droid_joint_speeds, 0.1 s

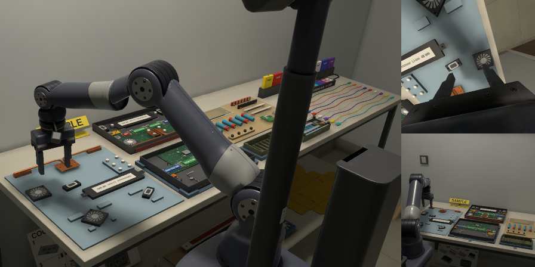R joints -18 61 44 0 75 24, 651 187 93, 0 0 -100, 11 99 0, 68. Torso joints 492. Base. Camera -409 768 809, 59 -67 -44, -71 -70 10

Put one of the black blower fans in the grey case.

[-0.18, 0.33, -0.47, -0.01, 0.12, 0.04, 0.38, 0.000, 0.000, 0.000, 0.00]
